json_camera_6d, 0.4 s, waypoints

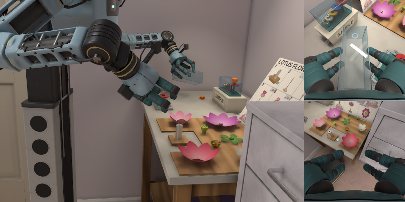R 28 4 741, 56 53 64, 62 25 -75, 41, tips 19 -28 113, 19 28 113, -19 28 113, -19 -29 113. L 176 -126 1512, 48 84 -25, -70 19 -69, 49, tips 19 33 121, 19 -32 120, -19 -32 120, -19 33 120. Base. Camera 1218, 4 -96 -29
{"right": {"position": [0.028, 0.004, 0.741], "rotation": [0.553, -0.811, 0.189, 0.616, 0.245, -0.749], "gripper": 0.041, "thumb": [0.019, -0.028, 0.113], "index": [0.019, 0.028, 0.113], "middle": [-0.019, 0.028, 0.113], "ring": [-0.019, -0.029, 0.113]}, "left": {"position": [0.176, -0.126, 1.512], "rotation": [0.530, -0.511, -0.676, -0.697, 0.192, -0.691], "gripper": 0.049, "thumb": [0.019, 0.033, 0.121], "index": [0.019, -0.032, 0.120], "middle": [-0.019, -0.032, 0.120], "ring": [-0.019, 0.033, 0.120]}, "base": [0.000, 0.000, 0.000]}

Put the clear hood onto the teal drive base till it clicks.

{"right": {"position": [0.028, 0.004, 0.741], "rotation": [0.553, -0.812, 0.188, 0.616, 0.246, -0.749], "gripper": 0.040, "thumb": [0.019, -0.029, 0.113], "index": [0.019, 0.029, 0.113], "middle": [-0.019, 0.028, 0.112], "ring": [-0.019, -0.029, 0.113]}, "left": {"position": [0.060, -0.106, 1.431], "rotation": [0.193, -0.471, -0.861, -0.971, 0.033, -0.235], "gripper": 0.034, "thumb": [0.019, 0.012, 0.113], "index": [0.019, 0.000, 0.105], "middle": [-0.019, 0.000, 0.105], "ring": [-0.019, 0.000, 0.104]}, "base": [0.000, 0.000, 0.000]}
